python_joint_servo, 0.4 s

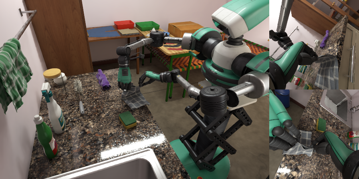R joints 92 45 -85 82 101 -78 -41, 536 -192 244, -7 -29 -96, 23 93 -29, 0, tips 13 58 118, 22 51 125, 5 39 121, -13 47 121, -28 49 109. L joints 89 10 -104 110 2 -61 73, 441 -201 239, 61 -20 -76, -44 72 -54, 0, tips 15 -44 125, 22 -54 127, 2 -49 126, -13 -47 121, -27 -49 109. Torso joints 294. Base. Camera 772 635 826, -26 -78 -57, -95 33 -1
right.servo_j([1.613, 0.786, -1.484, 1.423, 1.762, -1.362, -0.716])
right.gripper.move(0.000)
right.move_thumb(0.013, 0.058, 0.118)
right.move_index(0.022, 0.051, 0.125)
right.move_middle(0.005, 0.039, 0.121)
right.move_ring(-0.013, 0.047, 0.121)
right.move_little(-0.028, 0.049, 0.109)
left.servo_j([1.548, 0.170, -1.814, 1.913, 0.037, -1.070, 1.276])
left.gripper.move(0.000)
left.move_thumb(0.015, -0.044, 0.125)
left.move_index(0.022, -0.054, 0.127)
left.move_middle(0.002, -0.049, 0.126)
left.move_ring(-0.013, -0.047, 0.121)
left.move_little(-0.027, -0.049, 0.109)
torso.move(0.294)
base.move(0.000, 0.000, 0.000)

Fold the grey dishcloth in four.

right.servo_j([1.616, 0.714, -1.520, 1.422, 1.698, -1.375, -0.641])
right.move_thumb(0.020, 0.079, 0.104)
right.move_index(0.019, 0.031, 0.115)
right.move_middle(0.006, 0.036, 0.119)
left.servo_j([1.449, 0.297, -1.828, 1.973, -0.179, -0.979, 1.406])
left.move_thumb(0.021, -0.083, 0.102)
left.move_index(0.019, -0.029, 0.115)
left.move_middle(0.005, -0.037, 0.119)
left.move_little(-0.027, -0.050, 0.109)
